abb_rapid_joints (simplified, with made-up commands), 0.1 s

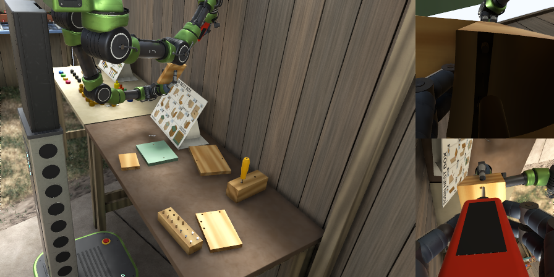R joints -25 71 66 15 -104 -152, 654 143 1423, -31 35 -88, -94 -26 22, 35, tips 0 -27 144, 12 25 145, -12 25 146. L joints 20 11 71 115 -90 -85, 585 233 1220, 33 -34 88, 18 -89 -41, 11, tips 0 12 144, 12 -16 146, -12 -16 146. Torso joints 759. Base. Camera -261 -1284 1781, 52 70 -48, 83 -54 11
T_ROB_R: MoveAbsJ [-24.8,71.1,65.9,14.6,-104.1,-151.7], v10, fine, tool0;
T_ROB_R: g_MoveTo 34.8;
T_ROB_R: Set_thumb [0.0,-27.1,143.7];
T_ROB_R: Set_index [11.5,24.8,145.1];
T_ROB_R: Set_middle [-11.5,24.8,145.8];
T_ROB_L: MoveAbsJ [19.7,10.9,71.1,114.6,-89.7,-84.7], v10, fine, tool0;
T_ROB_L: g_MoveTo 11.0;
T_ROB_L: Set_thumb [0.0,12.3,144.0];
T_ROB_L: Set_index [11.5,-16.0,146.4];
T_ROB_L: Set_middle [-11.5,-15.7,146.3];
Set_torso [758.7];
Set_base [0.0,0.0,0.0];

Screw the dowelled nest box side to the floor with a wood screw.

T_ROB_R: MoveAbsJ [-19.5,62.1,82.1,18.1,-109.5,-148.7], v800, fine, tool0;
T_ROB_R: g_MoveTo 20.0;
T_ROB_R: Set_thumb [0.0,14.9,121.1];
T_ROB_R: Set_index [11.5,-7.3,131.8];
T_ROB_R: Set_middle [-11.5,-8.3,131.6];
T_ROB_L: MoveAbsJ [19.6,10.8,71.5,114.5,-89.6,-84.4], v20, fine, tool0;
T_ROB_L: g_MoveTo 0.0;
T_ROB_L: Set_thumb [0.0,-24.3,116.6];
T_ROB_L: Set_index [11.5,17.3,127.8];
T_ROB_L: Set_middle [-11.5,17.3,127.9];
